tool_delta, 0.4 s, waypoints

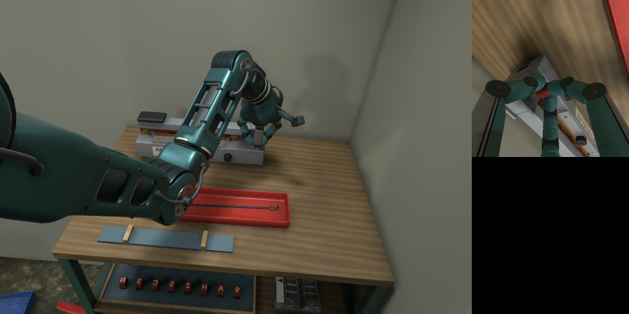R 70 479 650, 1 98 18, -90 9 -42, 8, tips 0 -16 152, 4 2 147, -15 8 153. Base. Camera 574, 2 63 78, 100 -4 0

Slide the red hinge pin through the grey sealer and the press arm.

R491495502500500500492t500512494i497498498m514489491 B500500500
